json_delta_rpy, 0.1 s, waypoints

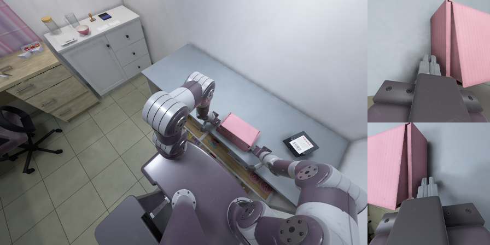R 432 -124 35, 46 38 -80, 22 -92 -31, 4. L 418 145 34, 50 -33 -80, -13 -94 30, 5. Base. Camera -14 44 790, 32 31 -89, 70 -71 0

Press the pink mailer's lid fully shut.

{"right": {"position": {"x": -1.2, "y": 7.8, "z": 0.2}, "rotation": {"roll": 0.0, "pitch": 0.4, "yaw": 0.1}, "grip": 0.07}, "left": {"position": {"x": 0.1, "y": -9.1, "z": -0.8}, "rotation": {"roll": -0.2, "pitch": 0.0, "yaw": -0.1}, "grip": 0.08}, "base": {"forward": 0.1, "left": 0.0, "turn_left": 0.0}}
